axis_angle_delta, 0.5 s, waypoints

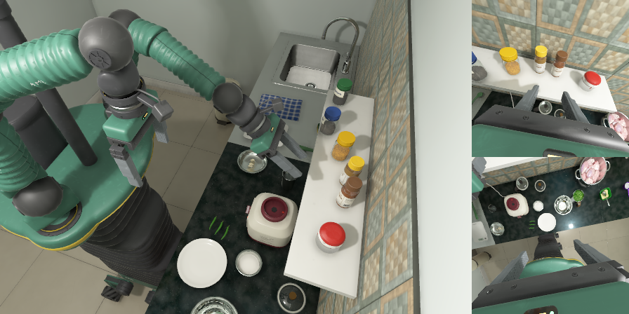R 381 -108 727, 0 0 -100, 0 -100 0, 110. L 685 85 584, 76 -3 -65, -4 -100 0, 56. Camera 671 -418 1221, -19 59 -79, 95 30 0

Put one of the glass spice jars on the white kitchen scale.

right position: 0.0 -0.5 0.0; rotation: -0.80 -0.23 -0.56 0.1
left position: 3.2 -2.2 -1.6; rotation: -0.01 -1.00 0.06 5.8
